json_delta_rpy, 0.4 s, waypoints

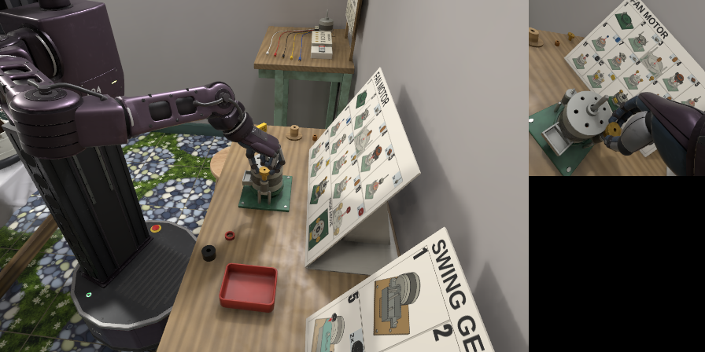R 556 16 113, 0 -1 -100, 85 52 -1, 18, tips 12 24 104, 21 53 106, 6 56 106, -8 35 51, -18 34 46. Base. Camera 825 -517 578, -35 69 -63, 89 45 0

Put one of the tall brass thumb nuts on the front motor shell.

{"arm": {"position": {"x": 1.1, "y": -0.2, "z": -1.1}, "rotation": {"roll": 0.4, "pitch": 0.0, "yaw": -51.4}, "grip": 0.20, "thumb": {"thumb_x": 0.0, "thumb_y": 1.0, "thumb_z": 0.0}, "index": {"index_x": -1.0, "index_y": -1.0, "index_z": 0.0}, "middle": {"middle_x": 0.1, "middle_y": -2.1, "middle_z": -1.0}, "ring": {"ring_x": 0.0, "ring_y": -0.8, "ring_z": 1.6}, "little": {"little_x": 0.0, "little_y": 0.0, "little_z": 2.0}}}
